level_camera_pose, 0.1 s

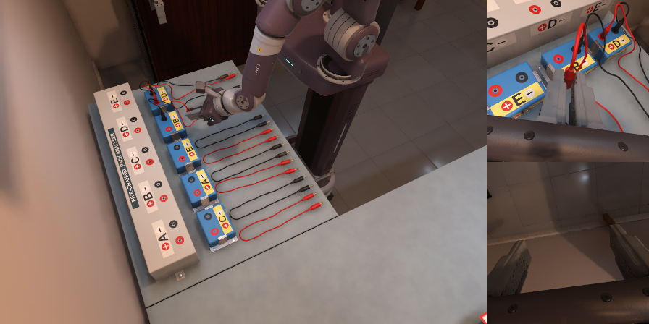R -332 744 1182, 0 100 0, 44 0 -90, 94. L -148 723 642, -75 60 28, 29 -9 95, 11. Base. Camera 870, 0 84 54, 100 0 0
R417686545500600500544500410094 L463681410425560528529491595011 B500500500

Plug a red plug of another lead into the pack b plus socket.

L463684410422559523528499596000
